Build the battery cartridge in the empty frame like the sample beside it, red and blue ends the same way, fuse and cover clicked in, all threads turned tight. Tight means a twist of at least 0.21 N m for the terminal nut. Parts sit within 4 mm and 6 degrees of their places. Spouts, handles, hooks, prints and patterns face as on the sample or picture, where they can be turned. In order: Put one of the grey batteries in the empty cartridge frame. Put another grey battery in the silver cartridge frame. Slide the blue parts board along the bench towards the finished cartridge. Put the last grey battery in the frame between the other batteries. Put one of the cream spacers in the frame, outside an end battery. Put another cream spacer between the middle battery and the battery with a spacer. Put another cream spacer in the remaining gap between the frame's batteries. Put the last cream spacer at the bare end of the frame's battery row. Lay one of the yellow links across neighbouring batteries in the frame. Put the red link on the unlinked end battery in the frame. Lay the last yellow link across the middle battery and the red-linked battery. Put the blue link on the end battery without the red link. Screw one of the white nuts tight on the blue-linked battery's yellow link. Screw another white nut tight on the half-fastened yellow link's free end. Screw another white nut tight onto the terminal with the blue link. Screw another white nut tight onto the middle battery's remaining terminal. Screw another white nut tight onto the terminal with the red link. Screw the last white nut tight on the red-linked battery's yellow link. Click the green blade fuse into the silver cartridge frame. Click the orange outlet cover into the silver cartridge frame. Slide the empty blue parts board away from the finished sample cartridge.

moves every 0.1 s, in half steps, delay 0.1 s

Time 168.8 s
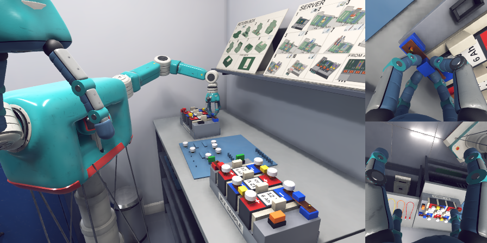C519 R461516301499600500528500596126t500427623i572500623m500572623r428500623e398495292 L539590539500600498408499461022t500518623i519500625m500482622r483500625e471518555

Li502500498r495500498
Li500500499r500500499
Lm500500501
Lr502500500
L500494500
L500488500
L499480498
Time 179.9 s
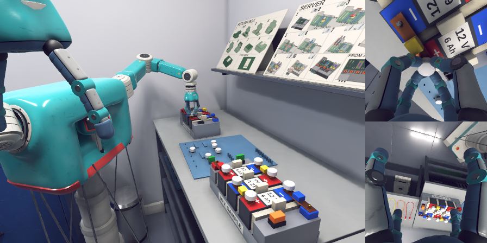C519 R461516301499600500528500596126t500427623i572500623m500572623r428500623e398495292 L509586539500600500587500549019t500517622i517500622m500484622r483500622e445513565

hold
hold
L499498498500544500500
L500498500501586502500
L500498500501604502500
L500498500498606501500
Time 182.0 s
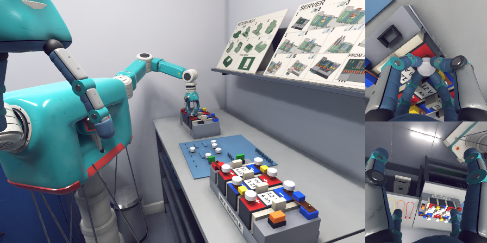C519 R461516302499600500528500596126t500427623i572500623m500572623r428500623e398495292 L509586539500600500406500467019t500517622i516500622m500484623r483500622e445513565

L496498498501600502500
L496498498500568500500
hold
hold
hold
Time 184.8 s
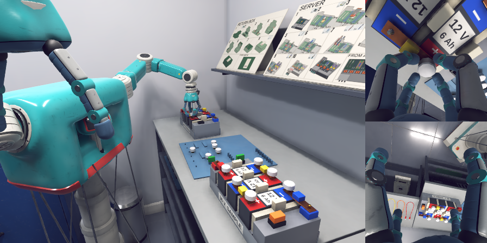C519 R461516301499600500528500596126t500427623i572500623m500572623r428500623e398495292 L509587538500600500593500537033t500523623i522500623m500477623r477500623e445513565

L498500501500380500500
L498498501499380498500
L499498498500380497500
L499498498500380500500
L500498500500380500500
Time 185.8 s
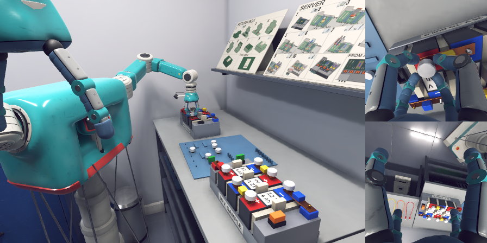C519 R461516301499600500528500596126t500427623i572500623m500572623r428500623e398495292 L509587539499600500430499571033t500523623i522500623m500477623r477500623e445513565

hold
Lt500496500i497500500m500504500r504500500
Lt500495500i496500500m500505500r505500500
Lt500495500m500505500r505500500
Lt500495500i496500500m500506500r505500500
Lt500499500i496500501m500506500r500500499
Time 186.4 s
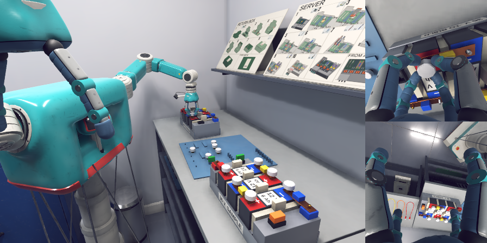C519 R461516301499600500528500596126t500427623i572500623m500572623r428500623e398495292 L509587539499600500430499571024t500519623i519500623m500481624r480500624e445513565

Li496500501m500501500
Lt500498499i499500500m500503499r503500499
Lt500487494i486500492m500517491r518500492
Lt500479489i475500483m500528482r529500484
Lt500479488i474500482m500530481r529500483
L499498498500508500500
L499496498500546500500t500480488i474500483m500529481r528500483
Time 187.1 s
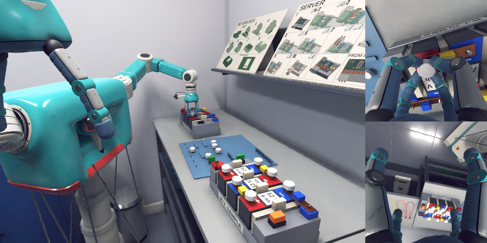C519 R461516301499600500528500596126t500427623i572500623m500572623r428500623e398495292 L509587539500600500430499572020t500517623i516500622m500483623r482500623e445513565

L499496498500586500500t500479487i474500482m500530480r529500482
L499496498500606500500t500477486i471500479m500533477r532500479
L499496498500610500500t500475484i469500477m500534475r533500477
L499496498498612501500t500473482i467500474m500536471r536500473
L499496498498612501500
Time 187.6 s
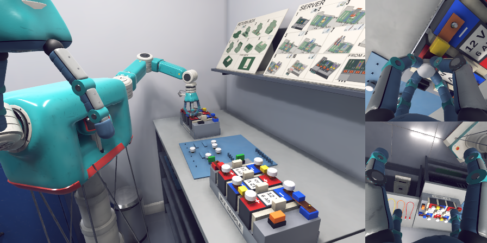C519 R461516302499600500528500596126t500427623i572500623m500572623r428500623e398495292 L509587539500600501505499600019t500517623i516500622m500484623r483500622e445513565

L499496498500612500500r535500474
L499496498500612500500
L499496498501612502500
L499496498501612502500
L497496497500612500500
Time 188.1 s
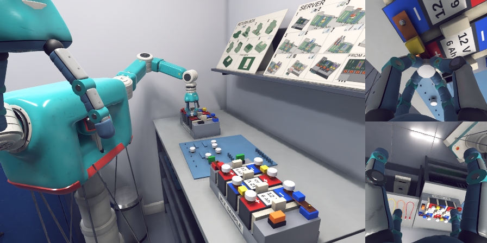C519 R461516302499600500528500596126t500427623i572500623m500572623r428500623e398495292 L509587539500600501588500548019t500516623i516500622m500484623r483500622e445512565

L497496497500612500500
L497496497500612500500
L497496497500612503500
L497496497500612503500
L497496497500612500500
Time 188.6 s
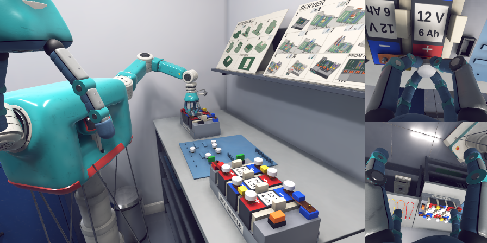C519 R461516302499600500528500596126t500427623i572500623m500572623r428500623e398495292 L509587539500600500586500450019t500516623i516500622m500484623r483500622e445512565

L497496497500612500500
L496496498500612500500
L496496498501612502500
L496496498501610502500
L496496498500610500500e500506503
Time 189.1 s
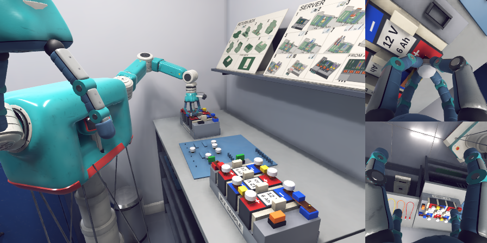C519 R461516302499600500528500596126t500427623i572500623m500572623r428500623e398495292 L509587539500600500502501400019t500516623i516500622m500483623r483500622e445512565

L496496498500612500500
L496496498500614500500
L497496500501612502500
L497496500501612502500
L497496500500612500500
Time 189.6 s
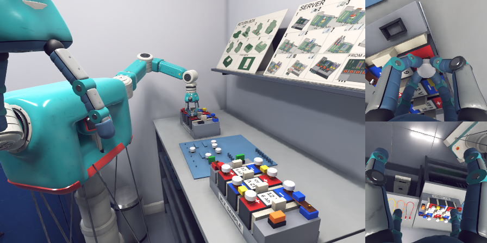C519 R461516301499600500528500596126t500427623i572500623m500572623r428500623e398495292 L509587539500600500416500446019t500516623i516500622m500483623r483500622e445513565

L497496500500612500500
L497494500500604500500
L497494500500566500500t500474482i466500473
L497496500500524500500
L497494500500504500500
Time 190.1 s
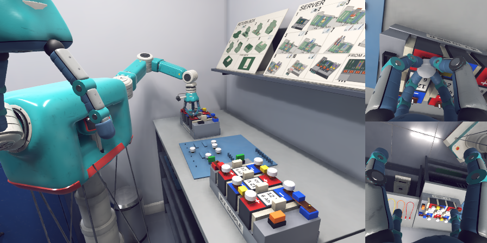C519 R461516302499600500528500596126t500427623i572500623m500572623r428500623e398495292 L509587539500600500403500523019t500516623i516500622m500483623r483500622e445512565

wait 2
Lt500480487i473500481m500530480r528500482
Lt500493497i490500495m500511495r511500496
L497496500500498500500t500501500i501500500m500499500r499500500
L497496500500490500500t500502500i502500500m500498500r498500500
L497496500500452500500t500503500i503500500m500497500r497500500
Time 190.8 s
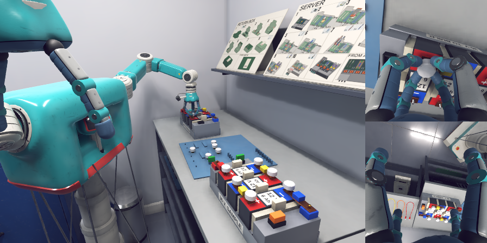C519 R461516301499600500528500596126t500427623i572500623m500572623r428500623e398495292 L509587539500600500403500522023t500518623i517500623m500482624r481500623e445512565

L500496500500408500500t500504499i503500499m500497499r497500499
L500498500500386500500t500503500i503500500
L498498501499380498500i503500500m500497500
L498498501499380498500t500501500r499500500
L498498501500380500500t500501500i502500500
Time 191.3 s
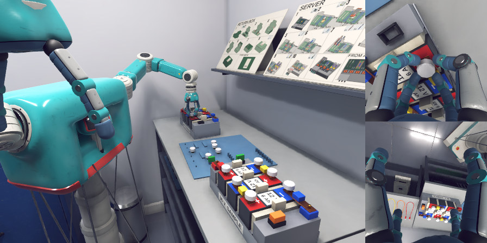C519 R461516301499600500528500596126t500427623i572500623m500572623r428500623e398495292 L509587539500600500421500439030t500522623i521500622m500478623r478500622e445512565

L500498500500380500500i502500501m500499500r499500501
L500498500502380499500
L498498501502380499500
L497498500499380498500e497506503
L497498500499380498500
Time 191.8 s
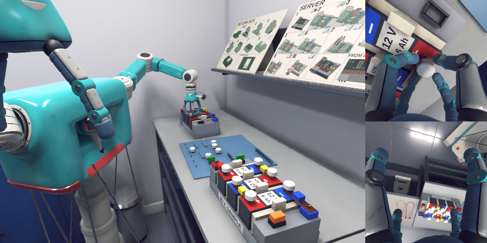C519 R461516301499600500528500596126t500427623i572500623m500572623r428500623e398495292 L509587539500600501519501402032t500523623i523500623m500477623r477500623e446512565

L500496500500380500500
L498498501500380500500
L500498500500380497500
L498498501502380499500
L497498500500378500500
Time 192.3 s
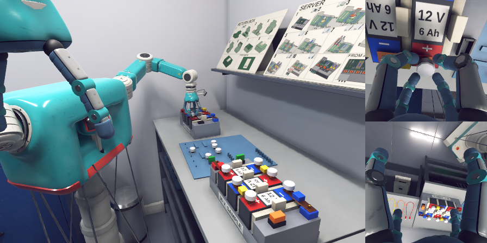C519 R461516301499600500528500596126t500427623i572500623m500572623r428500623e398496292 L509587539500600500596500472032t500523623i523500623m500477623r477500623e445513565

L499498498499378498500
L500498500499380498500
L498498501500380500500
L498498501500380500500
L500498500500380500500
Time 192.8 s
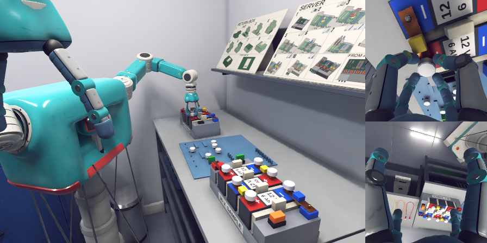C519 R461516301499600500528500596126t500427623i572500623m500572623r428500623e398496292 L509587539500600500568500574032t500523623i523500623m500477623r477500623e445512565

L500496500499380498500
L500496500499380498500
L498498501500380500500
L498498501500380500500
L499498498500388500500
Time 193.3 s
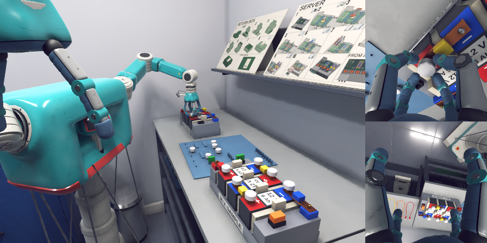C519 R461516301499600500528500596126t500427623i572500623m500572623r428500623e398496292 L509587539500600500465500594032t500522623i523500623m500477623r477500623e445512565

L499498498500428500500t500501501
L498498501500472500500
L498498501
hold
Lt500495500i495500500m500504500r505500500
Lt500494500m500505500
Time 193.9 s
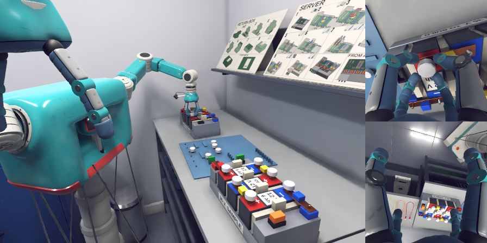C519 R461516301499600500528500596126t500427623i572500623m500572623r428500623e398496292 L509587539500600500429500570033t500523624i523500623m500477623r477500623e445512565

Lt500494500i494500500m500505500r506500500
Lt500494500i494500500m500505500r506500500
Lt500499500i494500500m500505500r501500500
Lt500497499i498500499m500502499r503500499
Lt500487493i484500491m500516491r518500490
Lt500478487i472500481m500528482r531500480
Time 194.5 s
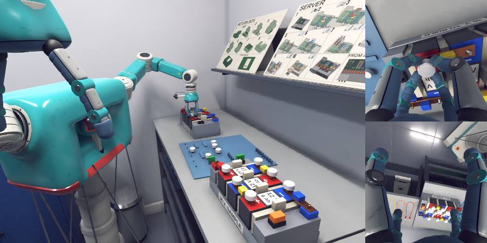C519 R461516301499600500528500596126t500427623i572500623m500572623r428500623e398496292 L509587539500600500429500571023t500518624i517500624m500482624r480500624e445512565

L500498500500508500500
L500496500500546500500i474500483r529500482
L500496500500586500500
L500496500500606500500
L500496500500610500500t500479487i473500482m500528482r530500481
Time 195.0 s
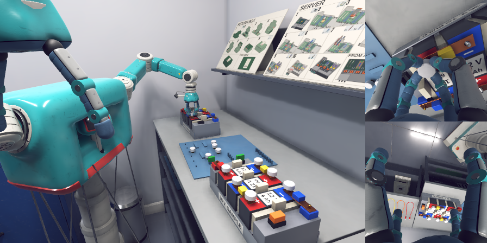C519 R461516302499600500528500596126t500427623i572500623m500572623r428500623e398496292 L509587539499600500455499589020t500516623i515500623m500483623r482500623e445512565

L502496499500612500500t500476485i470500478m500531479r533500477
L500496497500612500500t500474482i467500474m500533475r536500473
L500496497500612500500t500473482i466500473m500534474r537500472
L500496497500612500500
L500496497500612500500
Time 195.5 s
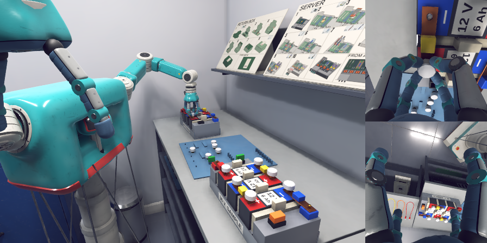C519 R461516302499600500528500596126t500427623i572500623m500572623r428500623e398496292 L509587539500600501553500585019t500516623i515500622m500484622r482500623e445512565

L500496497500612500500
L499496496500612500500
L497496497500612503500
L497496497500612503500
L497496497500612500500
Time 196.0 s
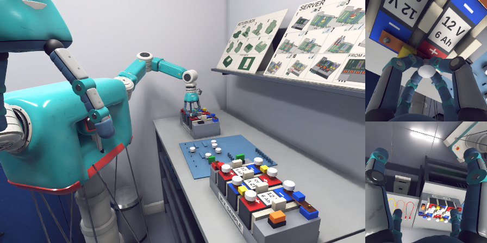C519 R461516302499600500528500596126t500427623i572500623m500572623r428500623e398496292 L509587539500600501600500499019t500516623i515500622m500484622r482500623e445512564

L496496495500612500500
L496496495501612502500
L495496497500612503500
L495496497498612501500m499535473
L496496498500612500500
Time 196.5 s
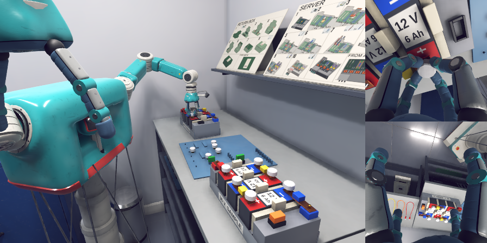C519 R461516302499600500528500596126t500427623i572500623m500572623r428500623e398496292 L509587539500600501551501414019t500516623i515500622m500483622r482500623e446512564

L496496498501612502500
L496496498501612502500
L494494499501610502500
L494494499500610500500
L496494501500612500500e497506503
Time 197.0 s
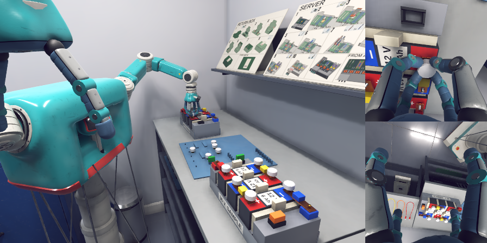C519 R461516302499600500528500596126t500427623i572500623m500572623r428500623e398496292 L509587539500600501454501411019t500516623i515500622m500483622r482500623e446511564

L496494501501612502500
L497494500501612502500
L497494500501612502500t500476484i469500477m499532477r534500476
L498494501500604500500t500478486i472500480m499529480r532500479
L498494501500566500500t500480489i475500484m498526484r528500483
